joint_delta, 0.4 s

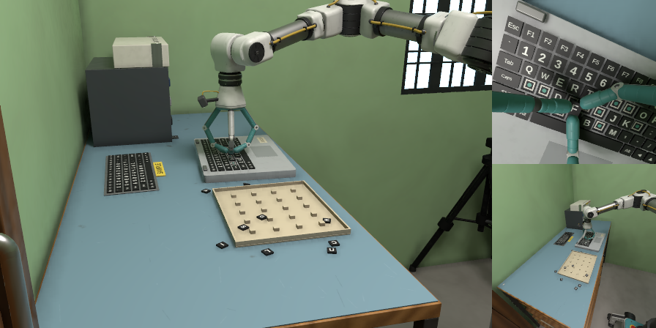R joints 117 62 -122 95 99 -77 128, 598 -451 12, 0 0 -100, -15 -99 0, 13, tips 0 -10 166, 14 7 168, -12 6 168. Torso joints 284. Base. Camera 796 733 415, -19 -93 -33, -98 20 0

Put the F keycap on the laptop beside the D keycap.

R489494500494503506509487t500502499i494496496m505499498 B500500500
